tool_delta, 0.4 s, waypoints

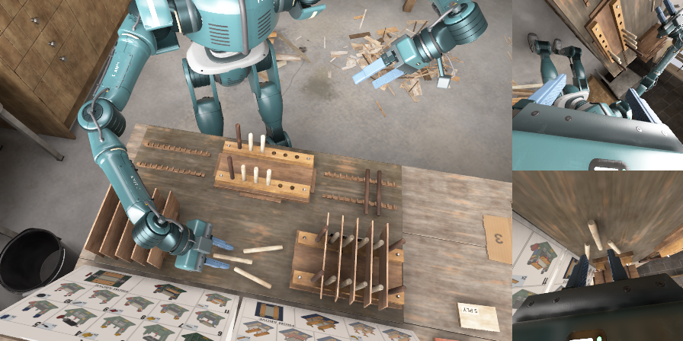R -77 808 160, 69 71 -12, 18 -1 98, 36. L 269 592 530, -68 73 -4, -65 -63 -43, 110. Base. Camera 874, 0 90 44, 100 0 0

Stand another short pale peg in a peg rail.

R505502506500501499490 L500500500500500500500 B500500500
